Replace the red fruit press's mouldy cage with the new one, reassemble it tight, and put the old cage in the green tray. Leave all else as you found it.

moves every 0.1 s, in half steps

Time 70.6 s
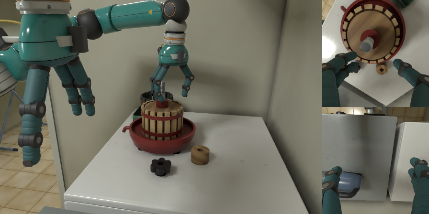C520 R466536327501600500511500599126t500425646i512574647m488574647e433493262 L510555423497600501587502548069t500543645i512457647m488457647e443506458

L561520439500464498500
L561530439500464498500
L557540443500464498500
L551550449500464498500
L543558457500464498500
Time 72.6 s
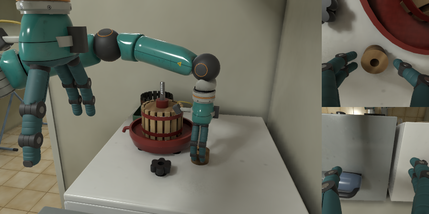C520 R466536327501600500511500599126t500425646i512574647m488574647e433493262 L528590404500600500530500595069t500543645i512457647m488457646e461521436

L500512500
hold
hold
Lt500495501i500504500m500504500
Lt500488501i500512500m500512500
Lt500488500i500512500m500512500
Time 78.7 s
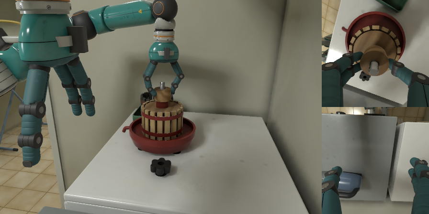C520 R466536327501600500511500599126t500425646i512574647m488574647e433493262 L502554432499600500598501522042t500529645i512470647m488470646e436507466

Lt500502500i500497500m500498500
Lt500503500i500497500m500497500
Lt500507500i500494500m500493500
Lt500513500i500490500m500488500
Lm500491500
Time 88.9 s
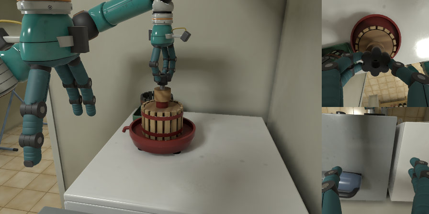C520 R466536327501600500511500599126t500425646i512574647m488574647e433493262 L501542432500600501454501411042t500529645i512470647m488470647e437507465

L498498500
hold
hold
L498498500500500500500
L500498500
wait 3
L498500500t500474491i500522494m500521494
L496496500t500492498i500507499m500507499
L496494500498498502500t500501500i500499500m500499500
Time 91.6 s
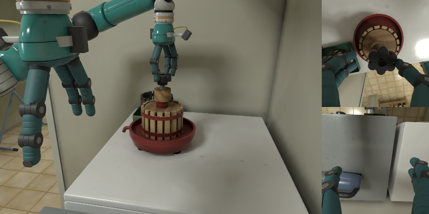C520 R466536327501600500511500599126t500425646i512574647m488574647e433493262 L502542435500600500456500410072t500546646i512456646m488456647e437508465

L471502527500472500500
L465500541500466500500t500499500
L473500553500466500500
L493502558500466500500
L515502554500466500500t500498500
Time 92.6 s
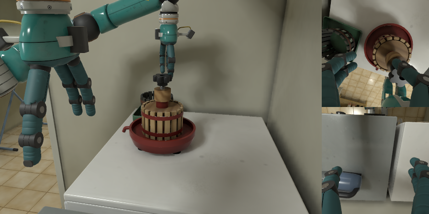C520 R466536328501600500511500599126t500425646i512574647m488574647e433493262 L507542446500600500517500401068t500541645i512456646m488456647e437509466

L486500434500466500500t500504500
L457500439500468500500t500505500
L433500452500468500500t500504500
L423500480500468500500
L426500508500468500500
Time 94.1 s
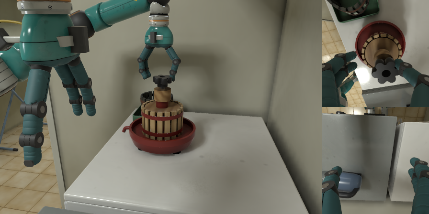C520 R466536328501600500511500599126t500425646i512574647m488574647e433493262 L499544439500600500589500455071t500545645i512456646m488456647e433507469

L470500429500468500500
L449500443500468500500
L437500470500468500500
L438500496500466500500t500498501
L451500521500466500500t500497501
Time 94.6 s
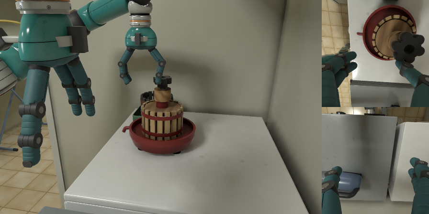C520 R466536327501600500511500599126t500425646i512574647m488574647e433493262 L485544427501600501599500487074t500547646i512456646m488456647e429507471

L467502541500464500500t500496500
L495504550498464502500
L521504547498466502500
L545502529500466500500
L560502509502466500500t500502500e531486473
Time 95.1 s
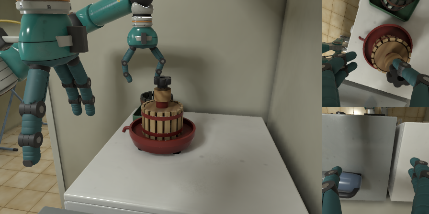C520 R466536328501600500511500599126t500425646i512574647m488574647e433493262 L488544437500600500598500519069t500542645i512456646m488456647e425509475

L564502480500466500500t500503500
L557500455500466500500t500503500
L536500435500466500500t500503500
L514500426500468498500
L488500430500468498500
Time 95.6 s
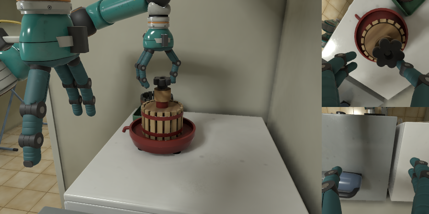C520 R466536327501600500511500599126t500425646i512574647m488574647e433493262 L498545423500600500587500549074t500548645i512456646m488456647e436505464

L467500443500468500500t500498500
L451500469500466500500t500497500
L446502495500466500500t500496500
L455502525500464500500t500497500
L473502545498464502500
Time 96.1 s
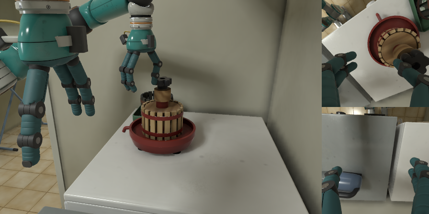C520 R466536327501600500511500599126t500425646i512574647m488574647e433493262 L487545420501600501568499574069t500543645i512456646m488456647e432504467

L501502554498464502500
L525502551500466500500t500502500e492500506
L547502537500466500500
L558502517500466500500t500503500
L558504501500466500500t500503500
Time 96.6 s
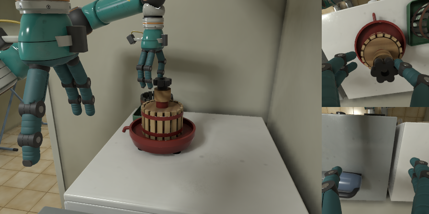C520 R466536328501600500511500599126t500425646i512574647m488574647e433493262 L495545430500600500543500590071t500544645i512456646m488456647e432505468

L548502493502470500500t500502500
L526500507502482500500
L505498524
L497500522t500499500
L498500508
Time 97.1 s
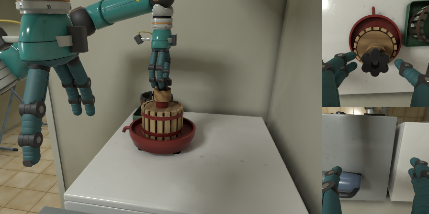C520 R466536328501600500511500599126t500425646i512574647m488574647e433493262 L501545432500600500530500595072t500546645i512456646m488456647e435505465

hold
hold
hold
Lt500496500i500504500m500504500
Lt500488500i500512500m500512500
Lt500488500i500512500
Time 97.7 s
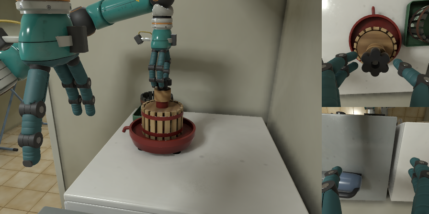C520 R466536327501600500511500599126t500425646i512574647m488574647e433493262 L501545432500600501530500595064t500541645i512460646m488460647e435505465

Lt500488500i500512500m500512500
Lt500488500i500512500m500512500
Lt500494500i500501500m500501500
Lt500488496i500509498m500510497
Lt500474490i500520494m500521493
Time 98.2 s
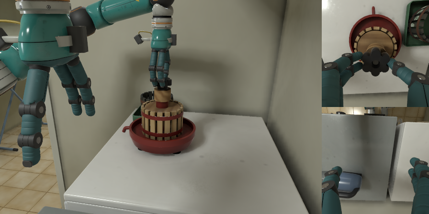C520 R466536327501600500511500599126t500425646i512574647m488574647e433493262 L501545432500600501530500595045t500531646i512469647m488468647e435505465

L500500500500504500500t500466484i500528490m500529489
L500500500500534500500t500467485m500528490
L500498500500568500500t500466485i500530490m500530490
L500498500500584500500e498498500
L500498500500586500500
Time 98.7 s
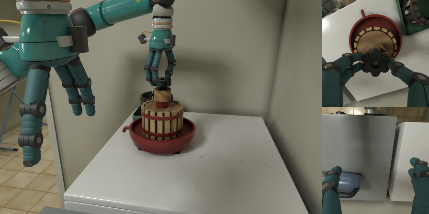C520 R466536328501600500511500599126t500425646i512574647m488574647e433493262 L501545432500600500559500580042t500529645i512470646m488470646e435505465

L500498500500586498500
L500498500500586498500
L500498500500586500500
L500498498500586500500
L498498498500582500500
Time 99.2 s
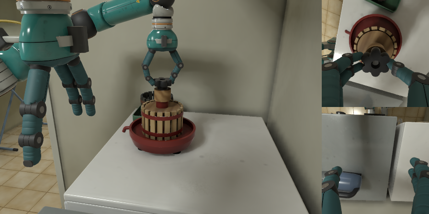C520 R466536328501600500511500599126t500425646i512574647m488574647e433493262 L501546432500600500600500505042t500529645i512470646m488470646e436507466

L498498498500576498500
L498498498500560500500e498498500
L498498498500544500500
L498498498500526500500
hold
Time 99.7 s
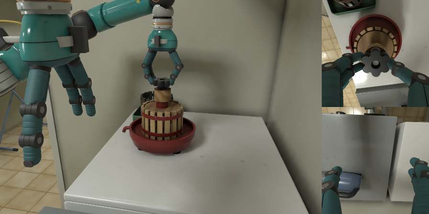C520 R466536328501600500511500599126t500425646i512574647m488574647e433493262 L501546432500600500591500459042t500529645i512470646m488471646e436507466

hold
L496498496500510500500
L496498496500518500500
L498498496500516500500
hold
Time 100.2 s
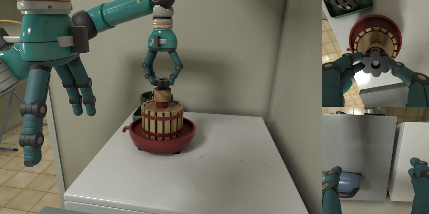C520 R466536328501600500511500599126t500425646i512574647m488574647e433493262 L501546433500600500589500454042t500529645i512470646m488471646e436507466

L496498496
hold
L496498496500506500500
L496498496500516500500
L496498496498526500500
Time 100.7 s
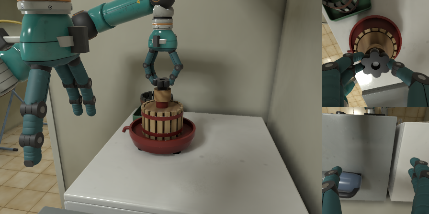C520 R466536328501600500511500599126t500425646i512574647m488574647e433493262 L502546433501600500585500448040t500529645i512472646m488473646e436507466

L494498494498520500500m500526491
L494498492500510500500
hold
hold
L492496492498502500500t500482495i500513497m500513497
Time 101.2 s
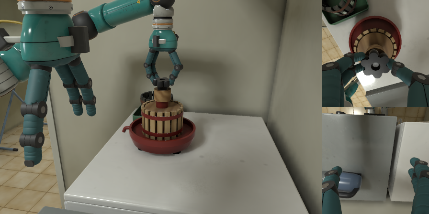C520 R466536328500600500511500599126t500425646i512574647m488574647e433493262 L502546433501600500583499444038t500529645i512473646m488474646e436508466

L492494492498500500500t500501500i500501500m500501500
L494494492500500502500t500501500i500499500m500499500
L494496490t500502500i500497500m500497500
Lt500502500i500496500m500496500
Lt500506500i500492500m500491500
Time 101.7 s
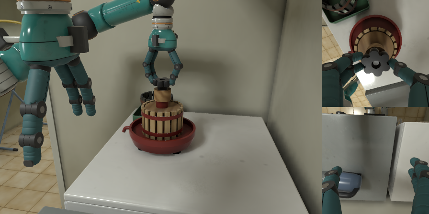C520 R466536328501600500511500599126t500425646i512574647m488574647e433493262 L501545432500600500583500444048t500534645i512468646m488470646e436507466

Lt500516500i500482500m500483500
Lt500527499i500473499m500477500
L500496500t500506500i500495500m500496500
L500486502t500503500i500497500m500495500
L498474500t500506500i500493500m500490500
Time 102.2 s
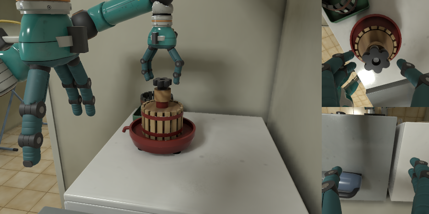C520 R466536327501600500511500599126t500425646i512574647m488574647e433493262 L501543432500600500583500444082t500551646i512451647m488453647e436507465

L494460498t500513500i500485500m500483500
L486450492
L468448481
L453454473
L451462473e480482506
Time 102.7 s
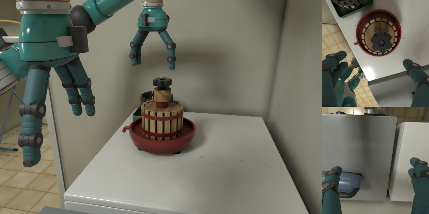C520 R466536327501600500511500599126t500425646i512574647m488574647e433493262 L493530428500600500583500444109t500563646i512437647m488438647e435503465

L459474479
L474486485
L486494490
L494496496
hold
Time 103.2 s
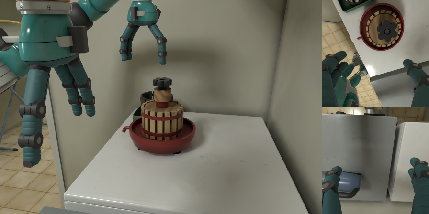C520 R466536327501600500511500599126t500425646i512574647m488574647e433493262 L488527425500600500583500444109t500564646i512437647m488438647e432501465

hold
hold
hold
hold
hold
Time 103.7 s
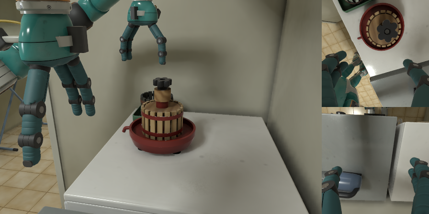C520 R466536327501600500511500599126t500425646i512574647m488574647e433493262 L488527425500600500583500444109t500564646i512437647m488438647e432501465

hold
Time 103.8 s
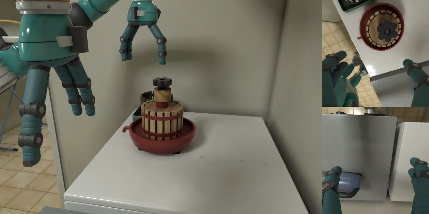C520 R466536327501600500511500599126t500425646i512574647m488574647e433493262 L488527425500600500583500444109t500564646i512437647m488438647e432501465

hold
hold
hold
hold
hold
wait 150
done
